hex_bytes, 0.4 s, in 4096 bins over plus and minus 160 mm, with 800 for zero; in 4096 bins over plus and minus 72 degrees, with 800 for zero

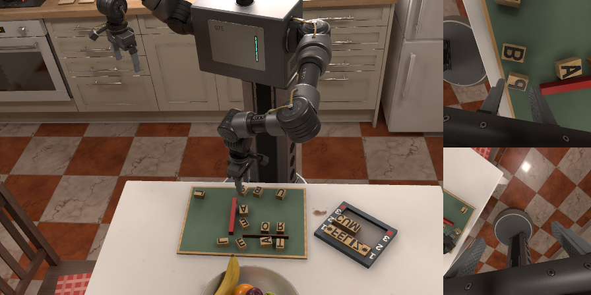R -407 807 1384, 0 100 0, -66 0 75, 110. L -46 1193 1136, 0 100 0, -51 0 -86, 41. Camera 1999, -7 66 74, 99 10 0

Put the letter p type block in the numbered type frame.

8007FF8008008008000007FA8008FC7FD7FF839A0E
